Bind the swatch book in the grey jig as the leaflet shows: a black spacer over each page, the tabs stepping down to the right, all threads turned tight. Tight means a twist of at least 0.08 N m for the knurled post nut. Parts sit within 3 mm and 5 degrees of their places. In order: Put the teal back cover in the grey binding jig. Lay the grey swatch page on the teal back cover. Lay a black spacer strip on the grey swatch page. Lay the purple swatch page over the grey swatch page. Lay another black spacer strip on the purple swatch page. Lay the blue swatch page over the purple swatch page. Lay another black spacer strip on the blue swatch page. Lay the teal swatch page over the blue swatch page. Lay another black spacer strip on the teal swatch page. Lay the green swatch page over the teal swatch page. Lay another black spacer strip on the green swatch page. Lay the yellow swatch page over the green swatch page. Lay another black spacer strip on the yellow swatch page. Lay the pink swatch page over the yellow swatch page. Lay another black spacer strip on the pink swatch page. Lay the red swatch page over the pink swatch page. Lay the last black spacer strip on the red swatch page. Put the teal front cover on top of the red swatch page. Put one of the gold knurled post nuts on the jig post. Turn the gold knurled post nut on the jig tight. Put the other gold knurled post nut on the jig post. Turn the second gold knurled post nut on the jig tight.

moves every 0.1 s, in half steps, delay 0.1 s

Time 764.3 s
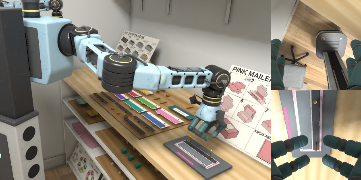C522 R565617434500600500585500552020t519482609i519518609m481518609r481482609e491556416 L398578606500600500588500453112t519566631i519434631m481434631r481566631e324534591

hold
hold
hold
hold
Rt500495507i500506507m500506507r500494507
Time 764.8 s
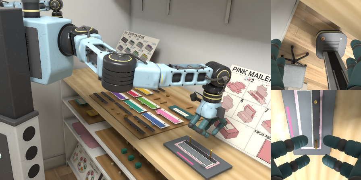C522 R565615434499600500586500552020t519482609i519518609m481518609r481482609e491555416 L398578606500600500588500453112t519566631i519434631m481434631r481566631e324534591

Rt500481518i500520518m500520518r500480518
Rt500465522i500537522m500537522r500463522
Rt500460514i500538516m500538516r500462516
Rt500473505i500531506m500531506r500469506
